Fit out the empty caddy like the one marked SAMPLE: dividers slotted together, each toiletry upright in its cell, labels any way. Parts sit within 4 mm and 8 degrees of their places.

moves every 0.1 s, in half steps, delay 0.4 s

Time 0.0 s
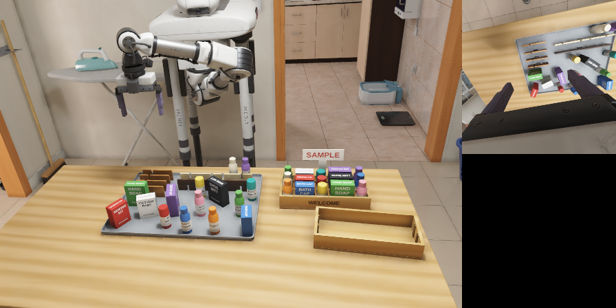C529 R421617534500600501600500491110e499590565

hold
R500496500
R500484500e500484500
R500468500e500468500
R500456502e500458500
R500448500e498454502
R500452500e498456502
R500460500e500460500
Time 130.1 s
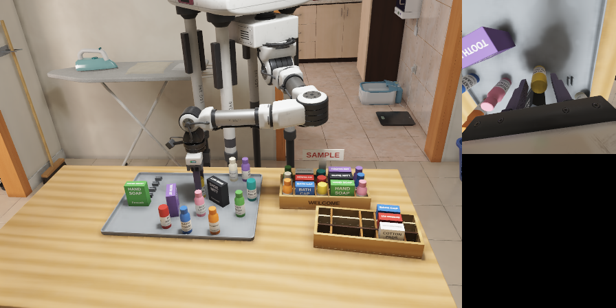C529 R461676517500600500507500600046e551613512

hold
hold
hold
R500472500
R500442500
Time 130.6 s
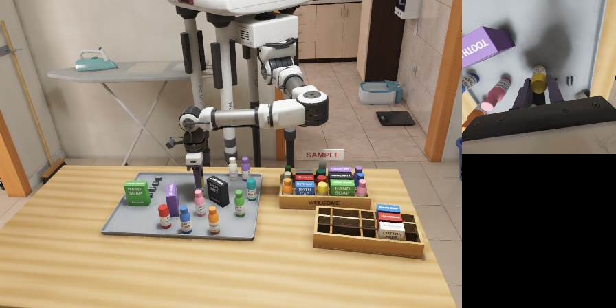C529 R461676517500600500507500600029e551613512

R500414500
R504402499
R526410490
R554432477502502500500e551478513
R580460467502504500500
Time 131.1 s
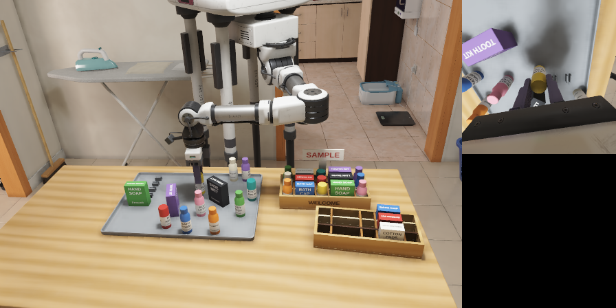C529 R461670517500600500507500600029e551610512

R595482461500504500500
R601492460500504498500
R601496460500504498500
R601500458500504498500
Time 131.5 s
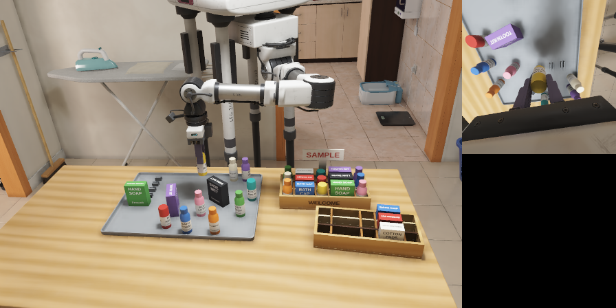C529 R467651515500600500508500600029e557601513

R601502458500504500500
R601502458500504500500e570518546
R601502458500504498500
R601502458500504498500
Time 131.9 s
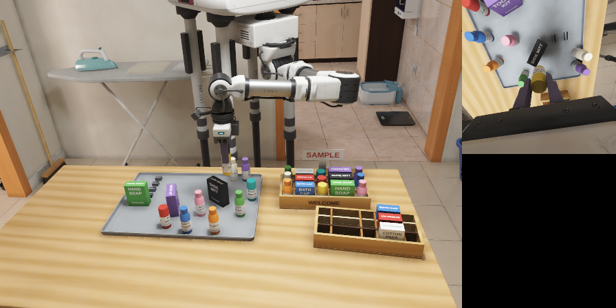C529 R488648506500600500511500599029e576601521

R601504460500504498500e555478552
R601502460498504500500e547470551
R601500460498504500500
R601502458500504500500
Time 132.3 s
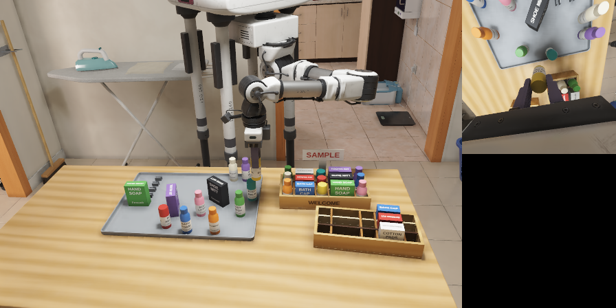C529 R510648497499600500514500599029e592604531

R601502458500504498500
R601502458500504498500
R601502460
R601502460500504500500
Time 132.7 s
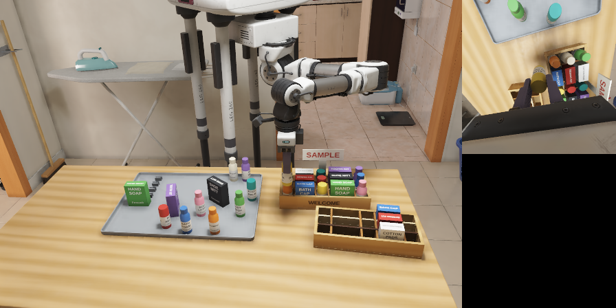C529 R532649488499600500517500599029e604601542

R601504458498504500500
R599506460498504498500
R595510461500504498500
R573514470
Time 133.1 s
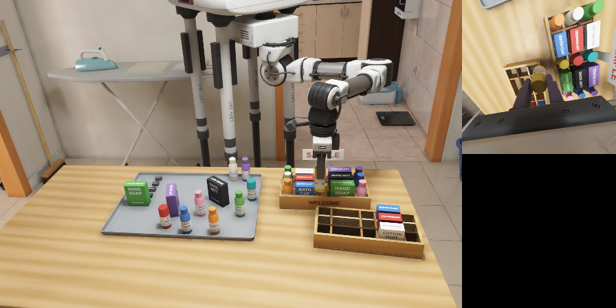C529 R554650478500600501520499598029e609602549

R547516481498502500500
R524510489
R511504495
R504502499
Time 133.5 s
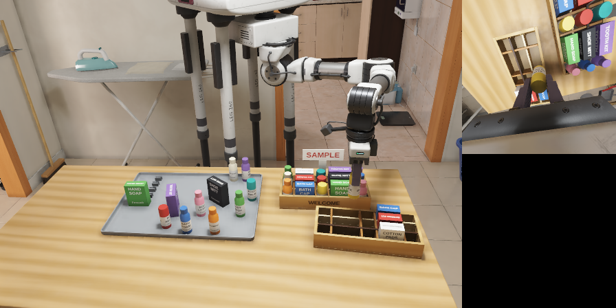C529 R576651469499600501523499597029e611603551

hold
hold
hold
hold
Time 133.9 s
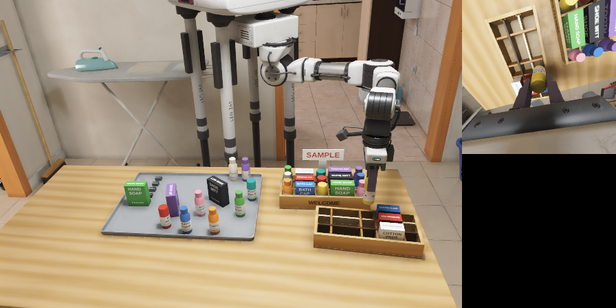C529 R582654466499600500524500597029e611604552

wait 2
R498522498
R498544498
R500552500e502532500
R500550500
R500546500
